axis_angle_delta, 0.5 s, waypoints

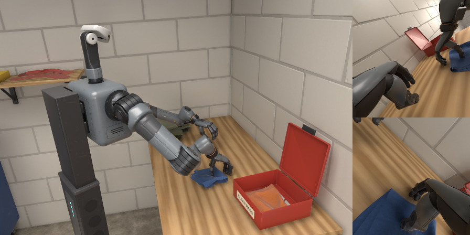R 525 -278 18, -5 3 -100, 95 -32 -6, 61, tips 17 8 123, 27 85 125, 6 85 124, -16 85 121. L 662 -87 105, 13 -41 -90, -28 86 -43, 25, tips 17 -26 123, 25 -67 124, 6 -67 124, -14 -67 121. Base. Camera -414 -1124 844, 58 73 -37, 77 -64 -6

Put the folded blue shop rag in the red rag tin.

right position: -0.7 0.2 -0.3; rotation: 0.63 0.77 0.10 1.2; gripper: 4.4; thumb: 0.0 0.9 0.0; index: 0.0 -0.8 0.0; middle: 0.0 -0.7 0.0; ring: 0.0 -1.0 0.0
left position: 0.1 0.1 0.0; gripper: 2.5; thumb: 0.0 0.0 0.0; index: 0.0 -0.1 0.0; middle: 0.0 0.0 0.0; ring: 0.0 0.0 0.0
base: 0.0 0.0 0.0
